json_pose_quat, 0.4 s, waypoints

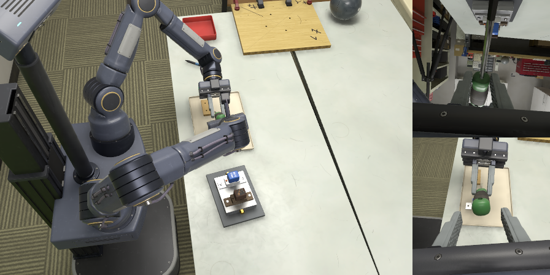R 446 20 275, 0 73 -69, 99 12 12, 58. L 446 119 192, 0 -96 -27, 100 0 0, 27. Base. Camera 301 -703 1220, 7 57 -82, 99 -13 0
{"right": {"position": [0.446, 0.020, 0.275], "rotation": [0.257, -0.592, -0.702, -0.302], "gripper": 0.058}, "left": {"position": [0.446, 0.119, 0.192], "rotation": [0.427, 0.564, 0.562, -0.429], "gripper": 0.027}, "base": [0.000, 0.000, 0.000]}

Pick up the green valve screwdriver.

{"right": {"position": [0.446, 0.085, 0.216], "rotation": [0.255, -0.593, -0.699, -0.308], "gripper": 0.046}, "left": {"position": [0.447, 0.118, 0.192], "gripper": 0.000}}
